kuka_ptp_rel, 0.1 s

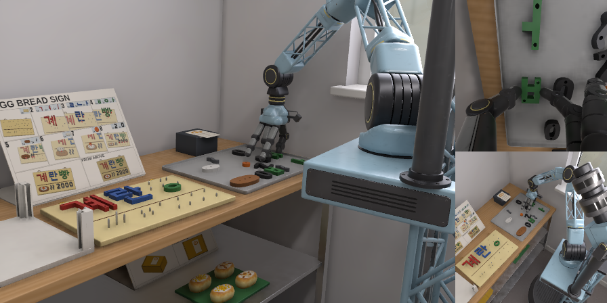R joints 61 51 33 95 -36 45 -96, 622 -443 29, 0 0 -100, 9 100 0, 34, tips 0 -30 176, 30 112 167, 0 27 178, -30 117 164. Torso joints 531. Camera -266 1140 490, 55 -80 -25, -82 -58 3

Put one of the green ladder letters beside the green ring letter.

PTP_REL {A1 0.03, A2 -1.06, A3 0.29, A4 0.28, A5 1.37, A6 0.61, A7 1.29}
GRIP(19.2)
